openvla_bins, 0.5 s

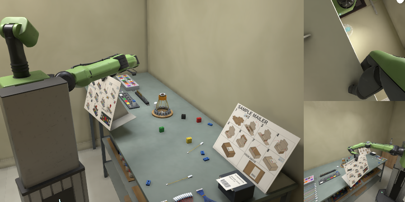R -308 -140 1743, -66 63 40, -63 -19 -75, 0, tips 15 39 124, 21 51 126, 4 52 125, -13 51 121. Base. Camera 913, -1 -91 -41

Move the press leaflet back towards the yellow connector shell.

128 128 126 128 128 128 0 128 128 128 128 128 128 128 128 128 128 128 128 10 134 108
